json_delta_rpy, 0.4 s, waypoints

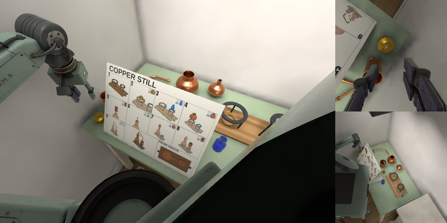R 700 -1 168, 20 2 -98, 48 87 12, 44. Base. Camera 216 -43 565, 48 -35 -81, -58 -81 0

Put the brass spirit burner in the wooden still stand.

{"arm": {"position": {"x": -1.9, "y": 0.2, "z": -94.7}, "rotation": {"roll": -6.4, "pitch": 3.0, "yaw": 25.2}}}
